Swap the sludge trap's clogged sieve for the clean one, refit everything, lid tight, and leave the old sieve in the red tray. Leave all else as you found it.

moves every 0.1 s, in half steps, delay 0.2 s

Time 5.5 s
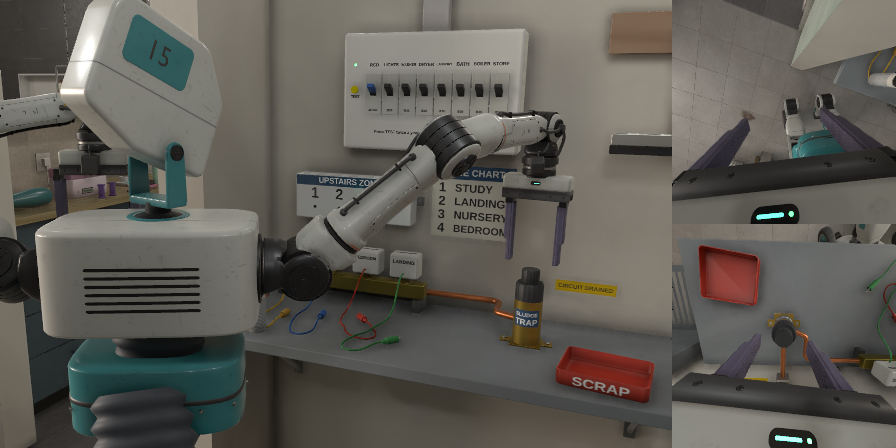C512 R602583552500600500413500549082e548521501 L383573554500600500600500508128e318522519

hold
R502500499
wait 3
R499518498500500500497
R499538498
R500554500
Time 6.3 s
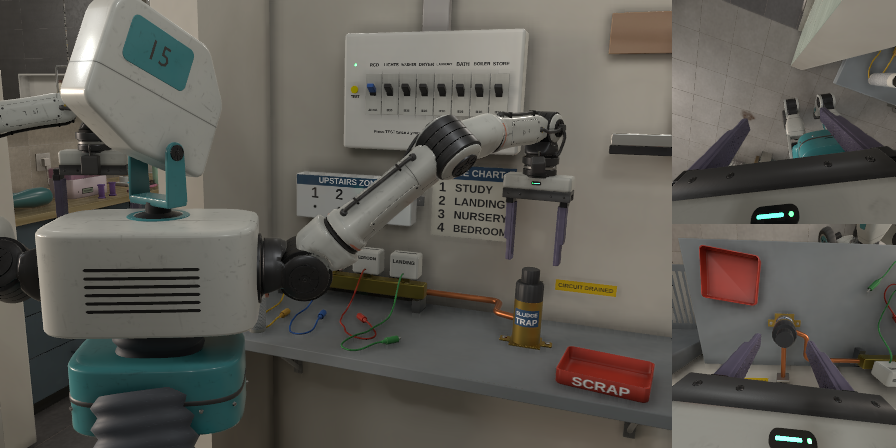C512 R602583552500600500413500548082e548522500 L383573554500600500600500508128e318522520

R498560501
R499556498
R499542498
R500524500
hold
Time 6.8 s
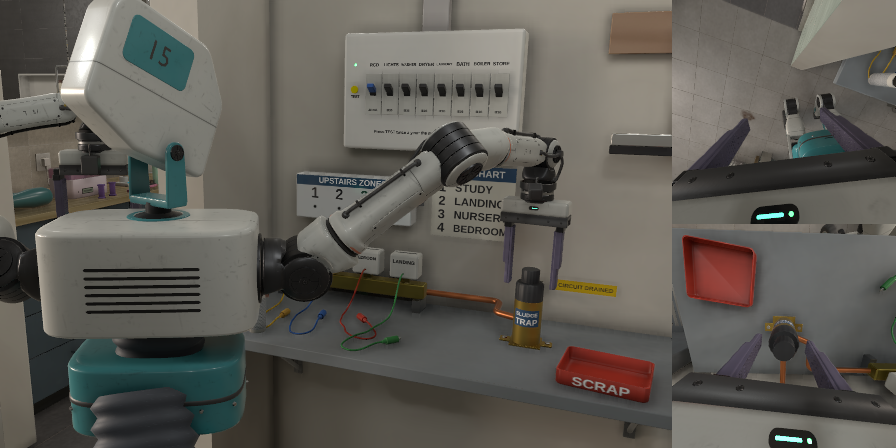C512 R602596552500600500413500548079e550524498 L383573554500600500600500508128e318522520

hold
R500500500500500500460
R500500500500500500460
R500500500500500500460
hold
R500498500500500500460
R500498500500500500460
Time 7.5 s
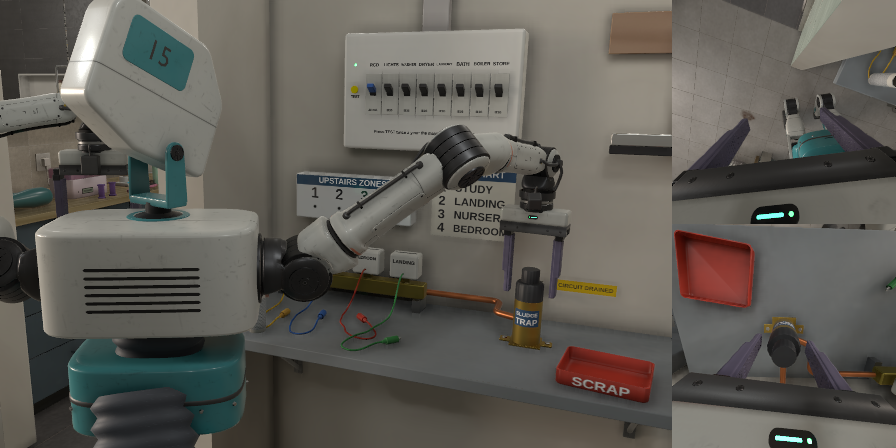C512 R602599552500600500413500548073e551525497 L383573554500600500600500508128e318522520

R500498500500500500490
R500498500500500500490
R500498500500500500490
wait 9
R500498500500472500500e502500499
R500498500500442500500
R500498500500414500500
R500498500500398500500
